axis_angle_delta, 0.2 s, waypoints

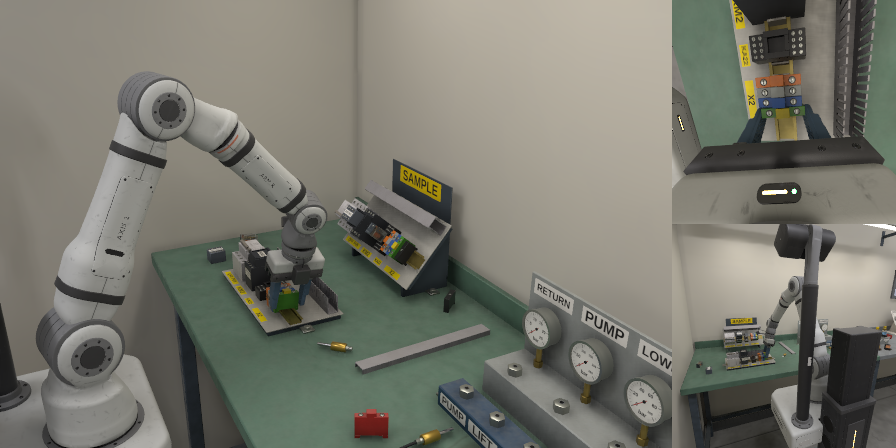R 480 148 925, -10 25 -96, 99 -1 -11, 53. Base. Camera 24 -1026 1595, 41 84 -37, 90 -44 -1

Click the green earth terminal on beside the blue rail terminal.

position: -0.5 -0.1 -0.1; rotation: 0.00 -1.00 0.00 3.3; gripper: 4.1
base: 0.0 0.0 0.0
